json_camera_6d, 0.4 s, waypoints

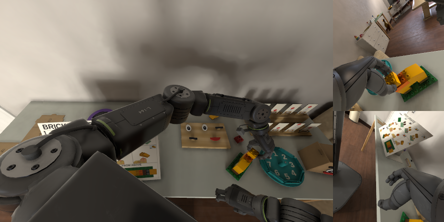R 213 324 456, 0 64 77, -82 -45 37, 47, tips 13 9 104, 20 68 105, 5 69 105, -9 34 55, -18 32 50. L 368 174 546, -1 64 77, -67 -58 47, 26, tips 12 -20 104, 20 -58 106, 5 -59 105, -9 -36 47, -18 -35 43. Base. Head 31 50. Camera 1405, 0 -64 -77
{"right": {"position": [0.213, 0.324, 0.456], "rotation": [-0.578, 0.626, -0.524, -0.816, -0.446, 0.367], "gripper": 0.047, "thumb": [0.013, 0.009, 0.104], "index": [0.020, 0.068, 0.105], "middle": [0.005, 0.069, 0.105], "ring": [-0.009, 0.034, 0.055], "little": [-0.018, 0.032, 0.050]}, "left": {"position": [0.368, 0.174, 0.546], "rotation": [-0.745, 0.511, -0.430, -0.667, -0.575, 0.473], "gripper": 0.026, "thumb": [0.012, -0.020, 0.104], "index": [0.020, -0.058, 0.106], "middle": [0.005, -0.059, 0.105], "ring": [-0.009, -0.036, 0.047], "little": [-0.018, -0.035, 0.043]}, "base": [0.000, 0.000, 0.000], "head": [0.541, 0.878]}

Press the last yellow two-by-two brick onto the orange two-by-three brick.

{"right": {"position": [0.213, 0.324, 0.456], "rotation": [-0.578, 0.625, -0.525, -0.816, -0.445, 0.368], "gripper": 0.047, "thumb": [0.013, 0.009, 0.104], "index": [0.020, 0.068, 0.105], "middle": [0.005, 0.069, 0.105], "ring": [-0.009, 0.034, 0.055], "little": [-0.018, 0.032, 0.050]}, "left": {"position": [0.369, 0.176, 0.548], "rotation": [-0.736, 0.523, -0.430, -0.677, -0.563, 0.474], "gripper": 0.011, "thumb": [0.015, -0.043, 0.097], "index": [0.018, -0.045, 0.102], "middle": [0.005, -0.048, 0.101], "ring": [-0.009, -0.035, 0.047], "little": [-0.017, -0.032, 0.046]}, "base": [0.000, 0.000, 0.000], "head": [0.541, 0.878]}
